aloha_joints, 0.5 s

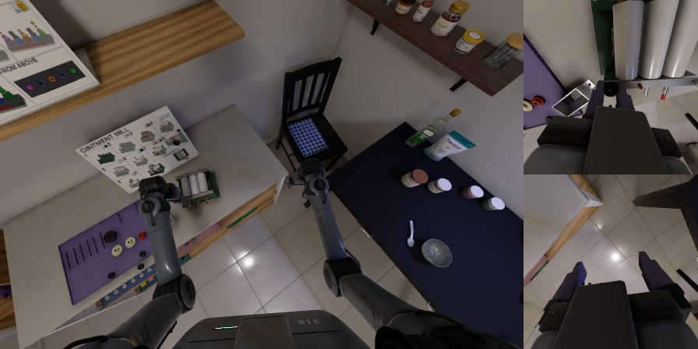R joints 6 -1 -5 86 0 -92 5, 468 -208 97, 0 0 -100, 0 -100 0, 94. L joints 2 0 21 93 -10 -95 -11, 425 373 113, 0 0 -100, 0 -100 0, 25. Torso joints 614. Base. Camera 216 -4 921, 36 -2 -93, -6 -100 0
[0.040, 0.000, 0.363, 1.627, -0.169, -1.665, -0.199, 0.26, 0.109, -0.010, -0.088, 1.501, -0.004, -1.611, 0.092, 1.00, 0.614, 0.000, 0.000, 0.000]

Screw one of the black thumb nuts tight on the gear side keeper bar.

[0.095, -0.024, 0.501, 1.581, -0.695, -1.675, -0.978, 0.18, 0.110, -0.010, -0.087, 1.501, -0.004, -1.611, 0.092, 1.00, 0.614, 0.000, 0.000, 0.000]
